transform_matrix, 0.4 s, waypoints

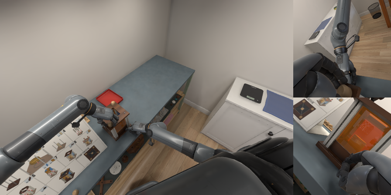R 486 -73 5, 23 25 -94, 64 69 34, 0, tips 35 77 94, 30 110 121, 6 40 65, -13 37 60. L 495 57 196, 1 0 -100, 22 98 0, 31, tips 17 -23 124, 26 -70 125, 6 -71 125, -13 -40 67. Base. Camera 120 -26 800, 61 -23 -76, -35 -94 0
right matrix: -0.738 0.636 0.226 0.486 0.674 0.693 0.254 -0.073 0.005 0.340 -0.940 0.005; gripper: 0.000; thumb: 0.035 0.077 0.094; index: 0.030 0.110 0.121; middle: 0.006 0.040 0.065; ring: -0.013 0.037 0.060
left matrix: -0.976 0.219 0.010 0.495 0.219 0.976 -0.004 0.057 -0.011 -0.002 -1.000 0.196; gripper: 0.031; thumb: 0.017 -0.023 0.124; index: 0.026 -0.070 0.125; middle: 0.006 -0.071 0.125; ring: -0.013 -0.040 0.067
base: 0.000 0.000 0.000

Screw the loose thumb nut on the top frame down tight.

right matrix: -0.748 0.633 0.200 0.485 0.664 0.711 0.232 -0.077 0.005 0.307 -0.952 -0.005; thumb: 0.035 0.077 0.095; index: 0.029 0.097 0.125; middle: 0.006 0.039 0.065
left matrix: -0.975 0.222 0.008 0.496 0.222 0.975 -0.005 0.057 -0.009 -0.003 -1.000 0.195; gripper: 0.015; thumb: 0.017 -0.031 0.124; index: 0.025 -0.063 0.125; middle: 0.006 -0.061 0.125; ring: -0.013 -0.040 0.066
